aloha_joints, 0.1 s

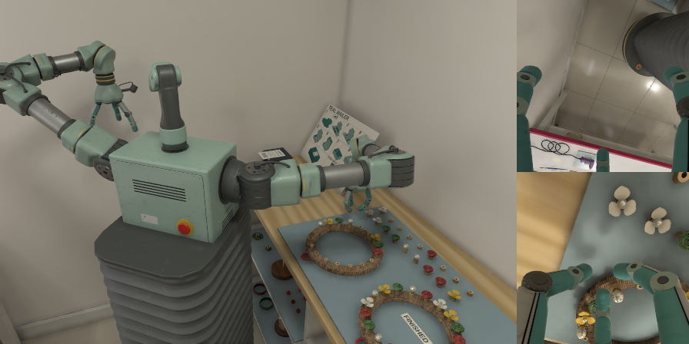R joints 97 65 -109 94 -115 91 -31, 475 -432 904, -1 0 -100, -84 -54 0, 28, tips 0 -23 146, 20 11 146, -19 11 146. L joints 16 123 8 122 -87 114 -97, 264 399 1198, 0 0 -100, 0 -100 0, 142, tips 0 82 147, 71 -41 147, -71 -41 147. Torso joints 371. Base. Camera -695 -488 1657, 83 30 -48, 34 -94 -1
[0.288, 2.148, 0.146, 2.125, -1.516, 1.998, -1.696, 1.00, 0.000, 0.082, 0.147, 0.071, -0.041, 0.147, -0.071, -0.041, 0.147, 1.684, 1.132, -1.905, 1.643, -2.009, 1.596, -0.545, 0.20, 0.000, -0.023, 0.146, 0.020, 0.011, 0.146, -0.019, 0.011, 0.146, 0.371, 0.000, 0.000, 0.000]

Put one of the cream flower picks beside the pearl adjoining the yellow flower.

[0.288, 2.148, 0.146, 2.125, -1.516, 1.998, -1.697, 1.00, 0.000, 0.082, 0.147, 0.071, -0.041, 0.147, -0.071, -0.041, 0.147, 1.660, 1.060, -1.905, 1.385, -1.950, 1.581, -0.760, 0.20, 0.000, -0.022, 0.146, 0.019, 0.011, 0.146, -0.019, 0.011, 0.146, 0.371, 0.000, 0.000, 0.000]
